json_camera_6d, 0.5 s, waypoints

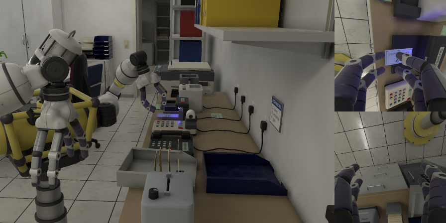R -364 185 1122, -1 96 27, 19 -26 95, 202, tips 29 -117 235, 29 116 235, -29 116 235, -29 -116 235. L -64 -32 2117, 35 91 24, 94 -32 -14, 35, tips 29 30 234, 29 -30 235, -29 -30 235, -29 30 235. Camera 1442, 1 -96 -27
{"right": {"position": [-0.364, 0.185, 1.122], "rotation": [-0.982, -0.059, 0.178, 0.188, -0.264, 0.946], "gripper": 0.202, "thumb": [0.029, -0.117, 0.235], "index": [0.029, 0.116, 0.235], "middle": [-0.029, 0.116, 0.235], "ring": [-0.029, -0.116, 0.235]}, "left": {"position": [-0.064, -0.032, 2.117], "rotation": [0.049, -0.271, 0.961, 0.936, -0.323, -0.139], "gripper": 0.035, "thumb": [0.029, 0.030, 0.234], "index": [0.029, -0.030, 0.235], "middle": [-0.029, -0.030, 0.235], "ring": [-0.029, 0.030, 0.235]}}

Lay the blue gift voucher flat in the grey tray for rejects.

{"right": {"position": [-0.363, 0.188, 1.122], "rotation": [-0.982, -0.062, 0.177, 0.187, -0.265, 0.946], "gripper": 0.202, "thumb": [0.029, -0.117, 0.235], "index": [0.029, 0.116, 0.235], "middle": [-0.029, 0.116, 0.235], "ring": [-0.029, -0.116, 0.235]}, "left": {"position": [-0.059, 0.015, 2.126], "rotation": [0.049, -0.272, 0.961, 0.937, -0.322, -0.138], "gripper": 0.035, "thumb": [0.029, 0.030, 0.235], "index": [0.029, -0.031, 0.235], "middle": [-0.029, -0.031, 0.235], "ring": [-0.029, 0.031, 0.235]}}
